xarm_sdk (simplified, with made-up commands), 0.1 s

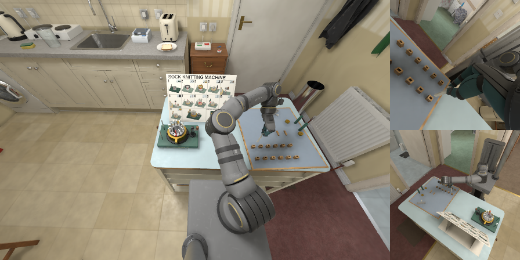R 391 -179 152, 0 0 -100, -100 -7 0, 0, tips 13 31 105, 14 44 106, 5 36 58. Base. Camera 13 164 698, 58 1 -81, 2 -100 0
arm.set_servo_cartesian([390.8, -178.6, 152.4, -180.0, -0.1, -85.8])
arm.set_gripper_position(0)
arm.move_thumb(12.5, 31.4, 104.7)
arm.move_index(14.2, 43.5, 105.6)
arm.move_middle(5.0, 36.3, 57.9)
base.move(0.0, 0.0, 0.0)

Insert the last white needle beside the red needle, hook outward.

arm.set_servo_cartesian([390.1, -179.8, 152.3, -180.0, 0.1, -85.8])
arm.move_thumb(12.9, 36.0, 103.5)
arm.move_index(14.7, 38.8, 104.2)
arm.move_middle(5.0, 36.3, 57.8)
base.move(-1.1, -29.8, 0.1)
